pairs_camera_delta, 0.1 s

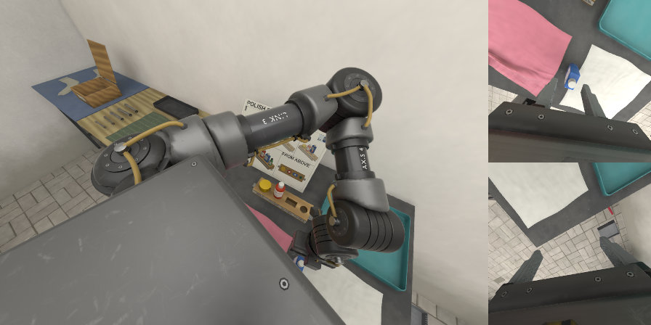R 467 427 320, 0 63 78, 78 -48 39, 110. L 181 282 495, 0 62 78, 92 30 -24, 46. Base. Camera 717, 0 -63 -78

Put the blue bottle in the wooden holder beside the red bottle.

R: position x=+0 y=-1 z=+1 rotation rx=+0.0 ry=+0.1 rz=+0.0 | L: position x=+1 y=+12 z=-8 rotation rx=-0.5 ry=+5.0 rz=+6.1 | base forward=+0 left=+0 turn_left=+0.0
